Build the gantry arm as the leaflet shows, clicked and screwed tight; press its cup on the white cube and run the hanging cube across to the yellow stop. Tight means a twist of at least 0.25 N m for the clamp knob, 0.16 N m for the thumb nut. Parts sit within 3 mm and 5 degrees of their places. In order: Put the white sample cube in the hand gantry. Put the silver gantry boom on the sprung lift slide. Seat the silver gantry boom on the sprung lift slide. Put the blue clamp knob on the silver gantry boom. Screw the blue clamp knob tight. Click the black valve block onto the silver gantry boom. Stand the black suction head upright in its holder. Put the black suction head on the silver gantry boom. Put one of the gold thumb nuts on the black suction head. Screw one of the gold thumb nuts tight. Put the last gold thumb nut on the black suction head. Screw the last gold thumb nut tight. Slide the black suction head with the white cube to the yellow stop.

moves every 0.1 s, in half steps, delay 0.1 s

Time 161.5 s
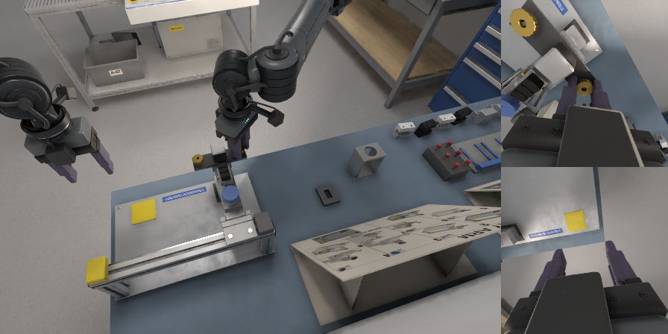C555 R415617328500600499405500470063e357539371 L491630354500600500574500567024e541565417

L500498497500606500500e497500500
L501498498500604500500e497500500
L501498498500604500500e497500500
L501498498500598500500e497500503
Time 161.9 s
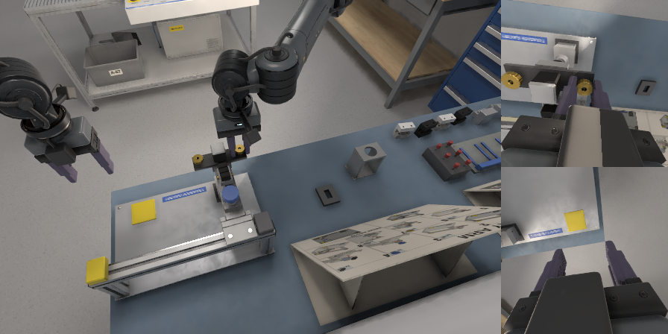C555 R415617328500600499405500470063e357539371 L491630354500600500600500504024e541565417

L501498498500562500500
L500498500500524500500
hold
hold
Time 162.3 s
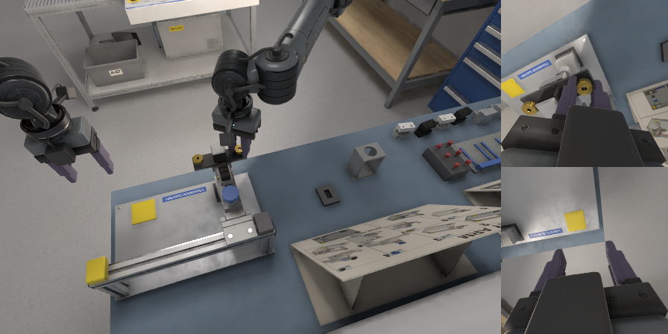C555 R415617328500600499405500470063e357539371 L491630354500600500594500467025e541565416

L500500500500500500510
L500500500500500500506
hold
hold
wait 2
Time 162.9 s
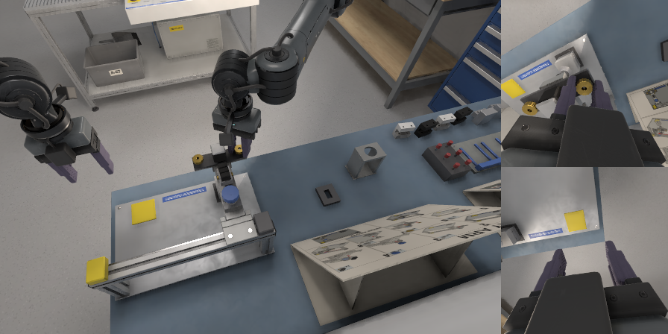C555 R415617328500600499405500470063e357539371 L491630354500600500594500467031e541565416

L502500501
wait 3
L500500500500500500489
hold
hold
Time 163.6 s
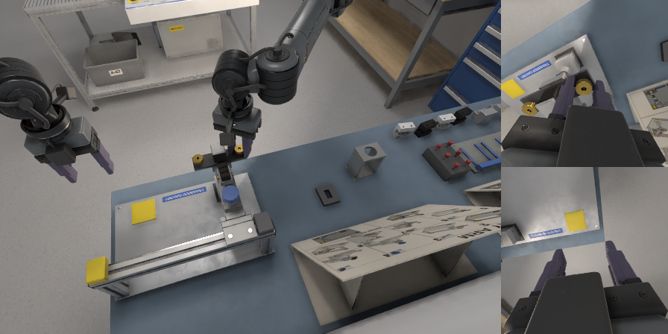C555 R415617328500600499405500470063e357539371 L491630354500600500594500467031e541565417

hold
hold
hold
L501500498500516500492
